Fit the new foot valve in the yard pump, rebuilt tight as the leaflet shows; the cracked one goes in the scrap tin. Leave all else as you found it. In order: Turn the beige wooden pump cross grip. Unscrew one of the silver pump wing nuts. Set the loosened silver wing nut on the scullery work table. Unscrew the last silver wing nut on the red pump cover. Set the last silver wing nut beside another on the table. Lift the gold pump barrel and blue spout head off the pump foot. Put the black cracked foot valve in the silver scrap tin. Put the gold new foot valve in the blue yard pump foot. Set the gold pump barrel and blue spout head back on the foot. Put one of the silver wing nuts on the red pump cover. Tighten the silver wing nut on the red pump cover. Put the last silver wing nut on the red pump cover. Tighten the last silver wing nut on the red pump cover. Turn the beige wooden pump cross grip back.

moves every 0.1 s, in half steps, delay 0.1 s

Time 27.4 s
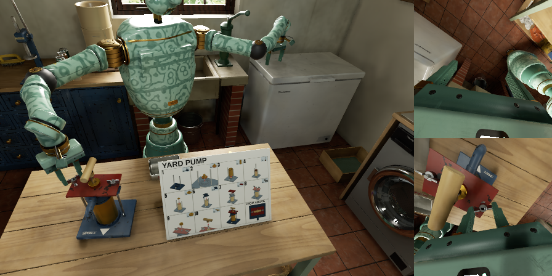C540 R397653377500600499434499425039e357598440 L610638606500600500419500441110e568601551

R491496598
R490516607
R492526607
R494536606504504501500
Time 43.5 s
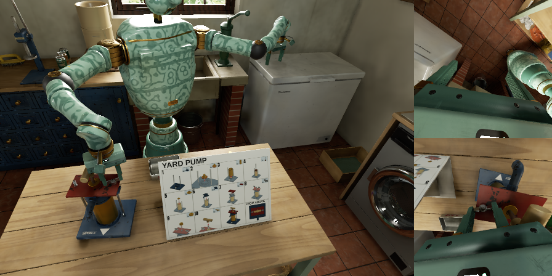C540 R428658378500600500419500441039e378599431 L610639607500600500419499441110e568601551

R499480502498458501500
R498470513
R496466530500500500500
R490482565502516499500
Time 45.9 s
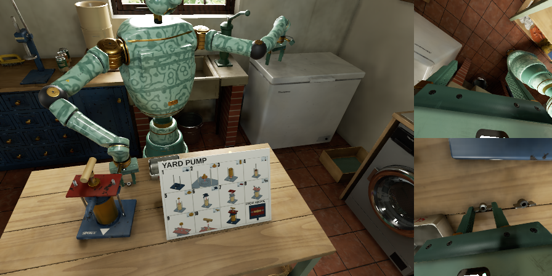C540 R420713421500600500405500469054e364615439 L610639607500600500419499441110e568601551

hold
hold
hold
hold
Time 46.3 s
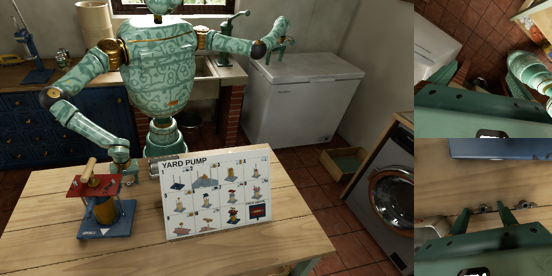C540 R421713421500600500405500469061e365615438 L610639607500600500419499441110e568601551

hold
R499472498493500498500
R498448494486498494500
R497448488476496488500
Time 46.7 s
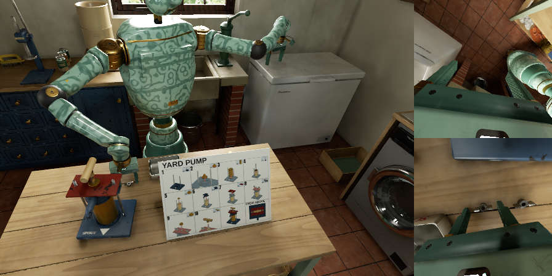C540 R421708420502600495405501468061e361613440 L610639607500600500419500441110e568601551

R495464483468496484500
R496474478463498482500
R495474476463500482500
R493474477463500482500
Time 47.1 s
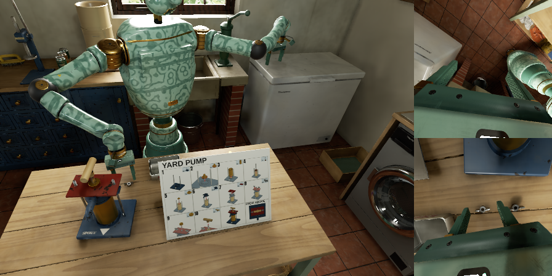C540 R420702416514595472406504466061e353610445 L610639607500600500419499441110e568601551

R493474477462502484526
R491474476462504484500
R491474476462504484500
R491474476463506486500
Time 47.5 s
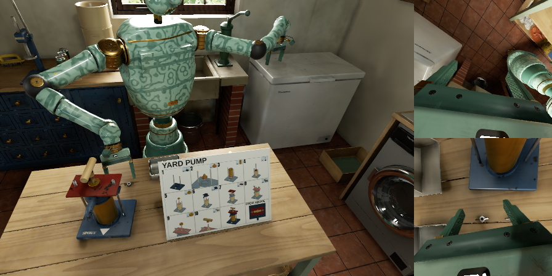C540 R419697412523584451406506467087e348610448 L610639607500600500419499441110e568601551

R491472476461508487500
R490472474461508487500
R491472476461510488500
R491472476462512490500
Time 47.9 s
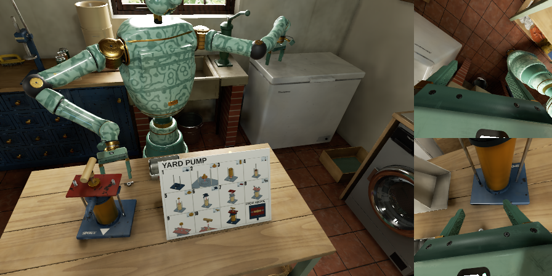C540 R417691406527562426405506471087e346611450 L610639607500600500419499441110e568601551

R491472476462512490500
R486474475460512491500
R487474477460514493500
R487474477461516495500
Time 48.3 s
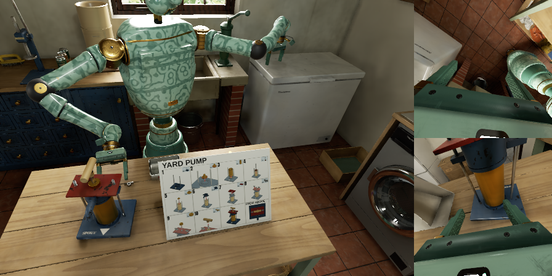C540 R414685401523538410403505478087e348616450 L610639607500600500419499441110e568601551

R487474477462516497500
R486474475462516499500
R488476474463516501500e529532492
R492480473467514501500
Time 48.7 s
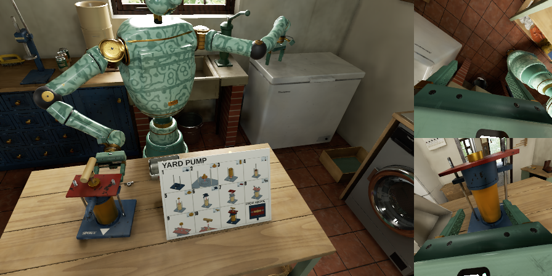C540 R412680396513512402401502487087e353623448 L610639607500600500419500441110e568601551

R494486473473512502500
R495494483486508502500
hold
R500498500498500501500
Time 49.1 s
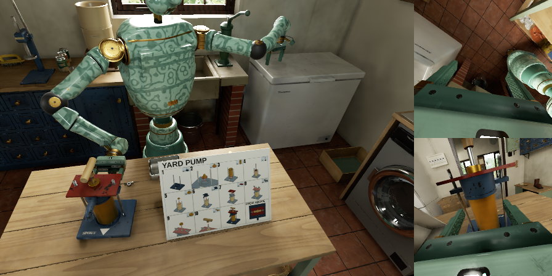C540 R411678392507500400400500493087e356627448 L610639607500600500419499441110e568601551

hold
hold
hold
hold
R504496472502500499500
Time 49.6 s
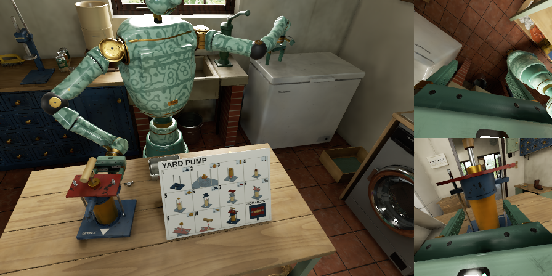C540 R411678392508499400400500492087e357627448 L610639607500600500419500441110e568601551

R508494443504500499500
R509494437
R505498446
R503498453502498499500
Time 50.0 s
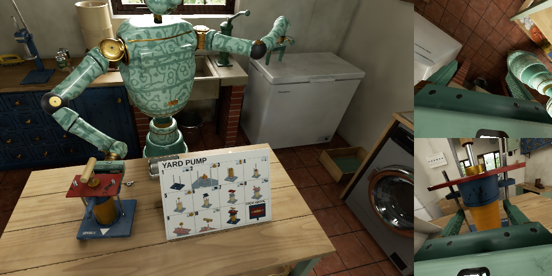C540 R413678382508501400400500492087e359626445 L610639607500600500419500441110e568601551

R502498458
R502498472
hold
hold
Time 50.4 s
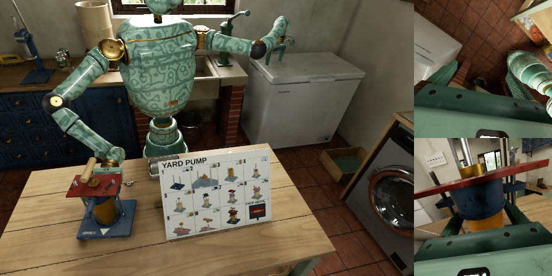C540 R413678374508501400400501492087e361625444 L610639607500600500419500441110e568601551

R499500502500500500460
R498500501500500500460
R500500500500500500460
R500500500500500500490
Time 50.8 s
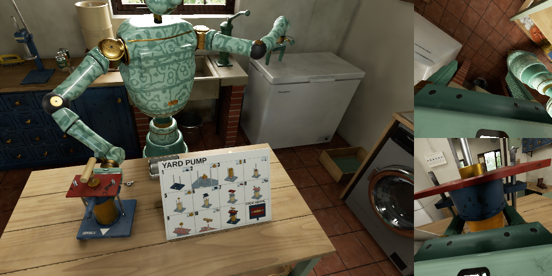C540 R413678374508501400400501492077e360625444 L610639607500600500419499441110e568601551

R500500500500500500490
R500500500500500500490
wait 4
R500494500
R500490500498500501500
R500486500
R500480500494500500500
R500470500
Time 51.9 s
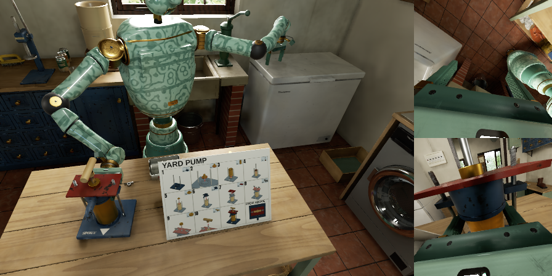C540 R413678374508502400400500492077e360625444 L610638606500600500419500441110e568601551

R500460500491500498500
R501452502
R501446502490500501500
R501448504
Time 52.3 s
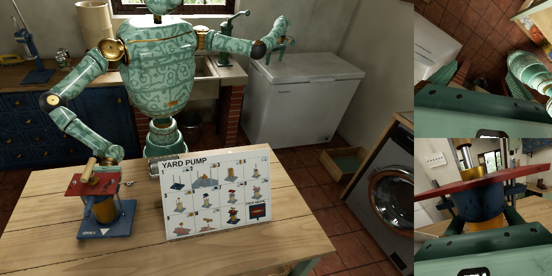C540 R413673374508501400400500492077e358622445 L610638606500600500419500441110e568601551

R501444502
R502444501
R501444502
R501440504e491478498
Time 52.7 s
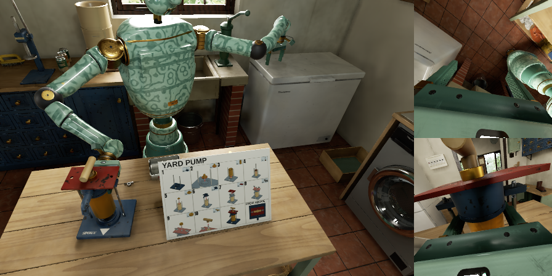C540 R413666374508501400400500492077e355619445 L610638606500600500419500441110e568601551

R500426506
R500490506500500500500
hold
R502520506
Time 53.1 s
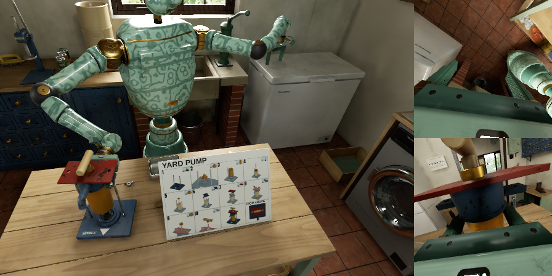C540 R413666375508505400400500492077e354617445 L610638606500600500419500441110e568601551

R501486504500500500500
hold
R500490506
R501482502
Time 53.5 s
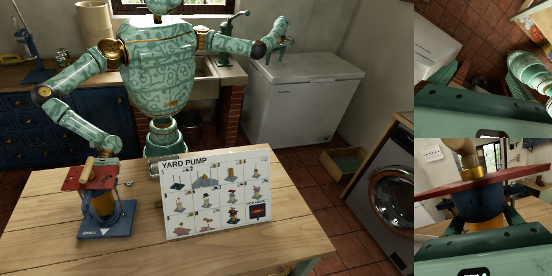C540 R413666375508509401400500492077e354616445 L610638606500600500419500441110e568601551

hold
R500486506
R500484506
R502486506
